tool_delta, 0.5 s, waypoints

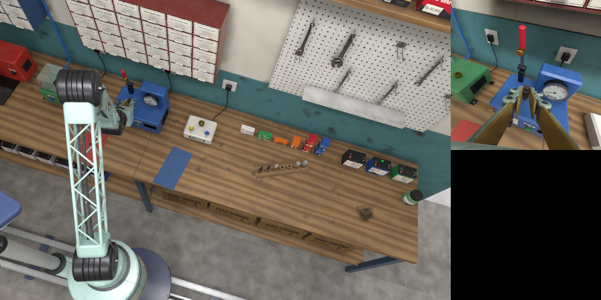R -372 1573 1023, 3 61 79, 100 0 -3, 18. Camera 1818, 10 90 43, 99 -11 0

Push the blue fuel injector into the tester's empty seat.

R499452557500500501482
